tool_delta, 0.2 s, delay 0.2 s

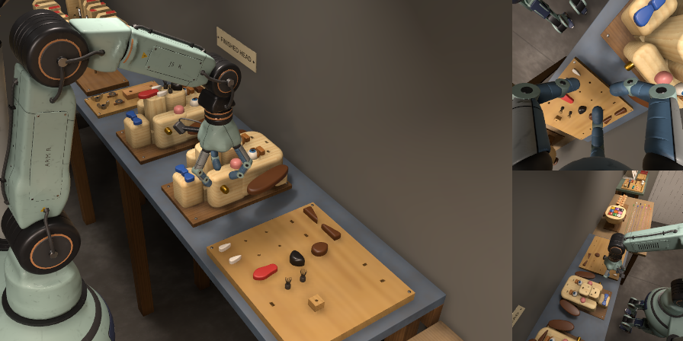R -66 803 1065, 1 100 -3, 68 1 73, 45, tips 0 -37 139, 24 14 133, -24 14 133. Base. Camera 957, 1 59 80, 100 -2 0

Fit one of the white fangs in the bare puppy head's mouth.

R468473537500501509490t500507496i498499499m502499499
